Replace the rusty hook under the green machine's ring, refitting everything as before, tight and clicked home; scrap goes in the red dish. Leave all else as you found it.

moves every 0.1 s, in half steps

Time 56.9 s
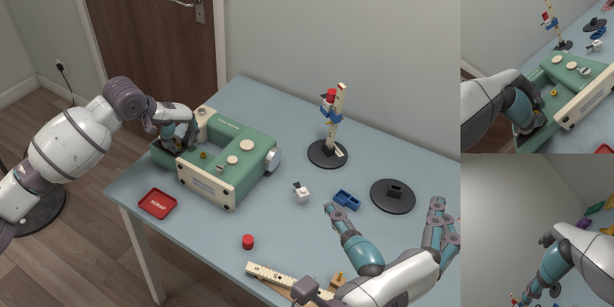C546 R550621333511515598599486491119t521486652i530630654m506630655e583698235 L460705455503600501424503435025t519466653i534421654m509421654e353691372

L451500505
L444500546
L473502558
L515504542i499505499
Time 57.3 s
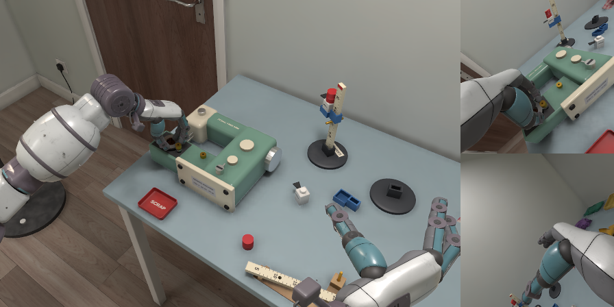C546 R551621333511515598599486491119t521486652i530630654m506630655e583698235 L452705457503600502424503435024t521463653i534416655m509420655e350690371

L549502495i500503500
L556502454m500497501
L523502442
L485500458
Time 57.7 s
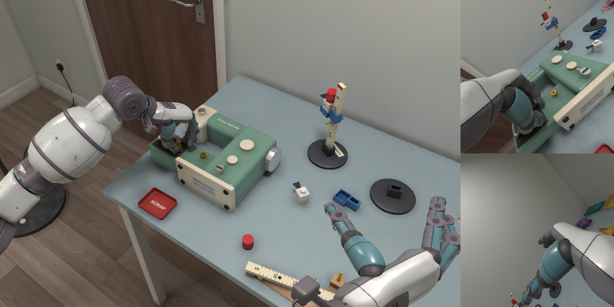C546 R550621333511515598599486491119t521486652i530630654m506630655e583698235 L460705453502600502424503435023t520465654i534421655m509421654e354692372

L451500505e460490489
L446500544e480484497
L474502556m500506499
L514502541
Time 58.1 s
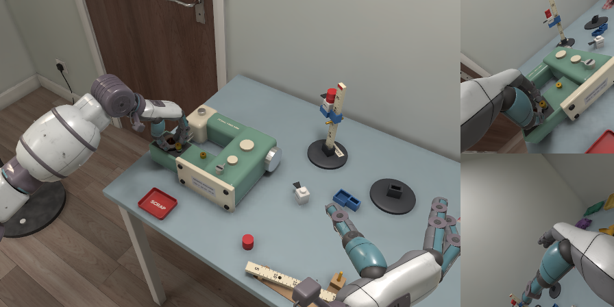C546 R551621333511515598599486491119t521486652i530630654m506630655e583698235 L452705457503600502424503435024t521463653i535416656m509420655e350690371

L546502496i499503499m500501500
L554502456m500497501
L523502444
L485498458
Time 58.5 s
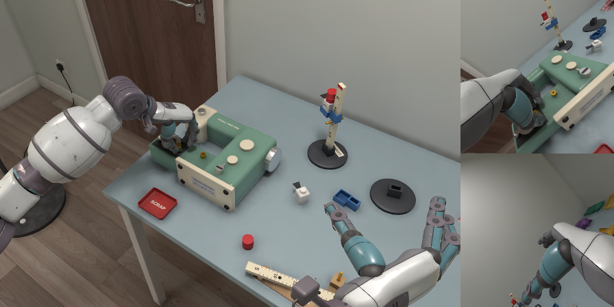C546 R550621333511515598599486491119t521486652i530630654m506630655e583698235 L460705453502600502424503435022t520464654i533422654m509421655e353691372

L449498506
L444500546
L474502556m499506498
L514504541i499505499
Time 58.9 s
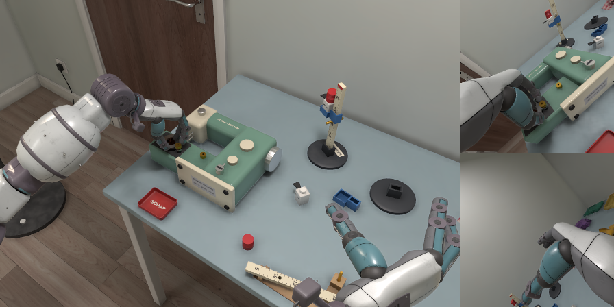C546 R551621333511515598599486491119t521486652i530630654m506630655e583698235 L452705457503600502424503435024t521463653i534416656m509420655e351690371

L548500497m500501500
L554500456e510502503
L521500443m501498501
L483500459m500499500
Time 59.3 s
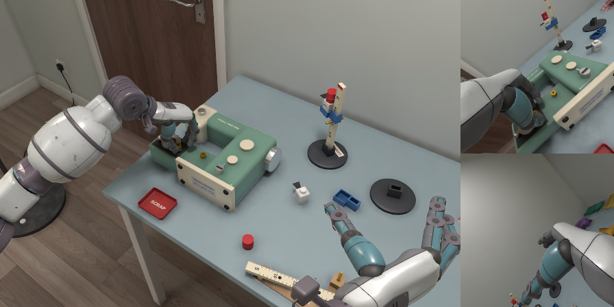C546 R550621333511515598599486491119t521486652i530630654m506630655e583698235 L460705453502600502424503435022t520464654i534421655m509422655e353691372

L449500506
L444500546
L474502556m499506498
L513504543m500502499
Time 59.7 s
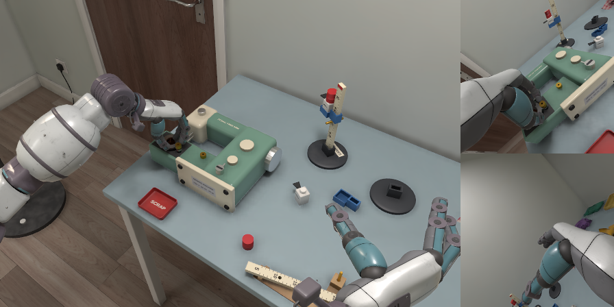C546 R551621333511515598599486491119t521486652i530630654m506630655e583698235 L452705457503600502424503435024t521463653i535416656m509420655e350690371

L548502497
L554500456
L523500442m500498501
L485498458
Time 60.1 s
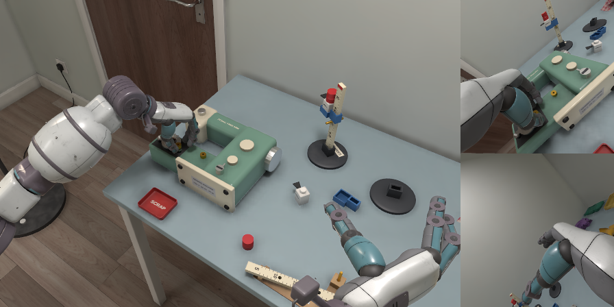C546 R550621333511515598599486491119t521486652i530630654m506630655e583698235 L460705453502600502424503435023t520465654i534421655m509421654e354692372

L449500506e459490488
L444500546m500501500
L473502558
L513502543
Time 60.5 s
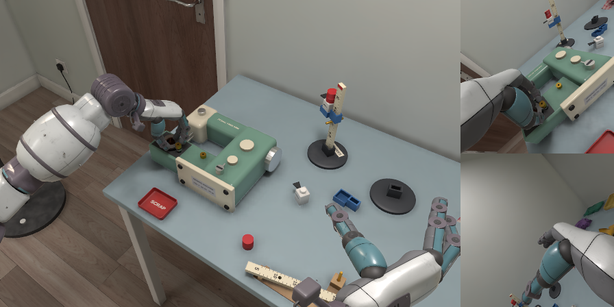C546 R550621333511515598599486491119t521486652i530630654m506630655e583698235 L452705458503600501424503435023t521463653i534419655m509421655e350690371

L546500496
L553500455
L521500443
L483500459
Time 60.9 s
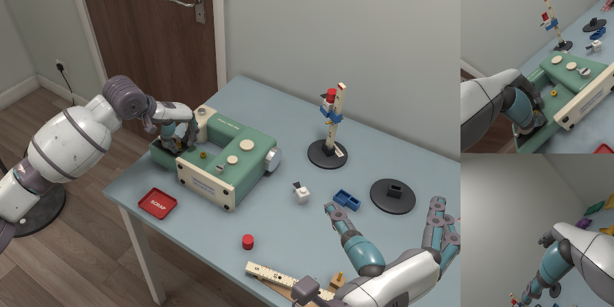C546 R550621333511515598599486491119t521486652i530630654m506630655e583698235 L460705455502600501424503435024t519466654i534421655m509421654e353691372

L449500506
L444500546e482488497
L474502556m500506498e514488508
L513502543e537494514
